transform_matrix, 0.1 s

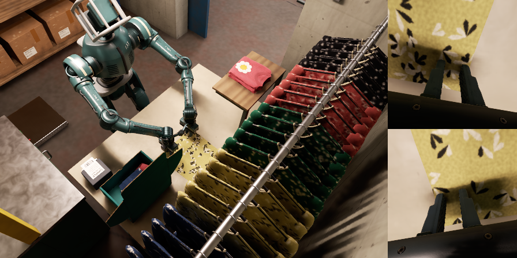R 564 -96 15, 0 1 -100, 100 0 0, 21. L 562 77 14, 0 0 -100, -100 -1 0, 24. Base. Camera 1163 -617 1501, -34 42 -84, 75 66 3
right matrix: -0.001 1.000 0.003 0.564 1.000 0.001 0.014 -0.096 0.014 0.003 -1.000 0.015; gripper: 0.021
left matrix: 0.012 -1.000 0.002 0.562 -1.000 -0.012 0.003 0.077 -0.003 -0.002 -1.000 0.014; gripper: 0.024
base: 0.000 0.000 0.000

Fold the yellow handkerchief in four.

right matrix: -0.002 1.000 0.004 0.564 1.000 0.002 0.013 -0.096 0.013 0.004 -1.000 0.013
left matrix: 0.012 -1.000 0.002 0.562 -1.000 -0.012 0.003 0.077 -0.003 -0.002 -1.000 0.012
